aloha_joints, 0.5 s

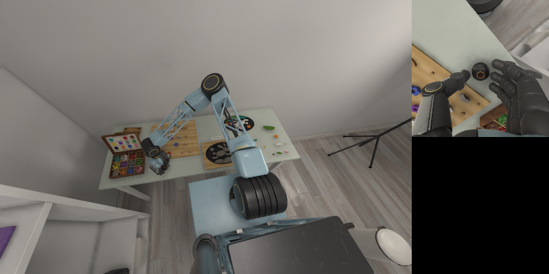R joints 1 82 63 117 -95 62 -15, 422 414 48, -1 0 -100, -64 77 1, 44, tips 0 -35 176, 30 32 178, 0 33 178, -30 33 178. Torso joints 711. Base. Head -12 57. Camera 9 189 988, 53 -11 -84, -20 -98 0
[0.023, 1.429, 1.102, 2.045, -1.655, 1.085, -0.257, 0.29, 0.000, -0.035, 0.176, 0.030, 0.032, 0.178, 0.000, 0.033, 0.178, -0.030, 0.033, 0.178, 0.711, 0.000, 0.000, 0.000, -0.204, 0.998]

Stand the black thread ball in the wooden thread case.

[0.024, 1.429, 1.102, 2.045, -1.656, 1.085, -0.256, 0.10, 0.000, -0.026, 0.176, 0.030, 0.025, 0.178, 0.000, 0.026, 0.178, -0.030, 0.025, 0.178, 0.711, 0.000, 0.000, 0.000, -0.204, 0.998]
